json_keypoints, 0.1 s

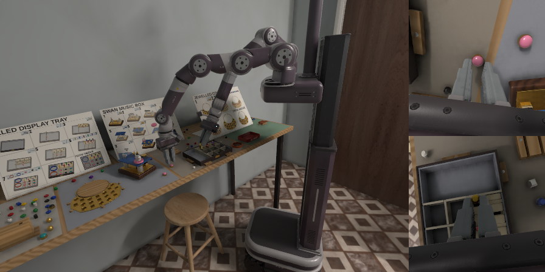R 430 209 61, 27 51 -82, 88 -47 0, 11. L 524 390 35, -1 -1 -100, 46 89 -1, 18. Base. Camera -18 1133 497, 40 -84 -36, -91 -40 -7
{"right": {"points": [397.9, 148.1, 159.0, 416.4, 216.4, 60.9, 443.9, 201.9, 60.9]}, "left": {"points": [525.0, 391.8, 155.2, 533.2, 407.2, 34.9, 515.5, 373.4, 35.4]}, "base": [0.0, 0.0, 0.000]}

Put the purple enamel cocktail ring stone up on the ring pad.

{"right": {"points": [396.6, 148.2, 158.0, 420.2, 214.1, 60.0, 437.9, 204.8, 60.1]}, "left": {"points": [524.9, 391.8, 155.1, 533.0, 407.3, 34.8, 515.3, 373.5, 35.4]}}
